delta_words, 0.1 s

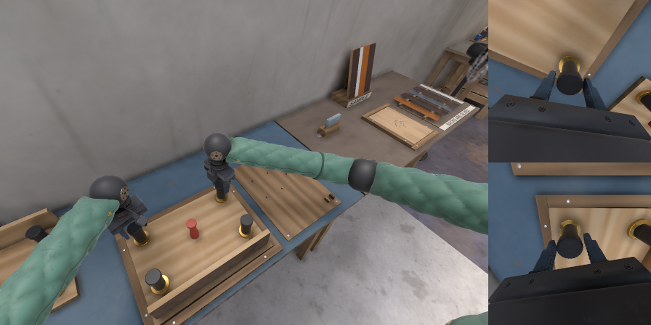R -67 703 522, 0 100 1, 74 0 -67, 52. L -332 702 342, 0 100 0, -67 0 -74, 52. Base. Camera 795, 2 74 68, 100 -3 0

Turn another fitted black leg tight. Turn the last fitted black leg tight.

R near 1 ccw 29 L right 0 ccw 29 B500500500
